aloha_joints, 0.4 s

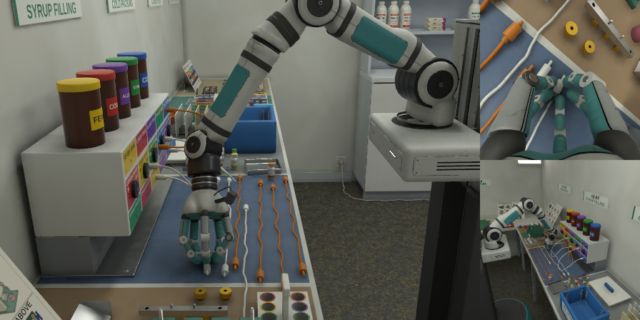R joints -13 52 95 55 42 -18, 593 265 828, -4 56 -83, 97 -19 -18, 24, tips 0 -21 146, 20 -6 146, 12 16 145, -11 16 145, -19 -6 145. Torso joints 697. Base. Camera 496 1192 1375, 2 -94 -33, -100 -2 -2
[-0.225, 0.900, 1.656, 0.957, 0.742, -0.307, 0.15, 0.000, -0.021, 0.146, 0.020, -0.006, 0.146, 0.012, 0.016, 0.145, -0.011, 0.016, 0.145, -0.019, -0.006, 0.145, 0.697, 0.000, 0.000, 0.000]

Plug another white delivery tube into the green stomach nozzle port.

[-0.170, 0.938, 1.656, 1.120, 0.842, -0.493, 0.16, 0.000, -0.022, 0.146, 0.021, -0.006, 0.146, 0.013, 0.018, 0.146, -0.013, 0.017, 0.147, -0.021, -0.006, 0.146, 0.697, 0.000, 0.000, 0.000]
